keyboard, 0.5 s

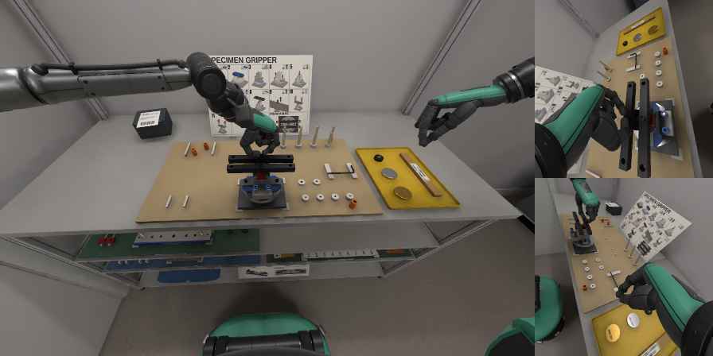R 376 253 349, -23 94 -25, -73 0 68, 0, tips 10 45 124, 22 48 123, 6 44 70, -10 41 62, -21 40 55. L -15 306 353, -6 100 -3, -85 -7 -53, 0, tips 18 -36 106, 20 -55 108, 6 -44 68, -10 -41 61, -22 -40 55. Base. Head -3 40. Camera 458, 1 74 67, 100 -1 0

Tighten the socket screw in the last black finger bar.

R> index 0 1 1 L> d2 s1 e51 thumb 1 -3 -2 index 0 4 -3 middle 0 0 -1 ring -1 -1 -2 little 0 0 -1
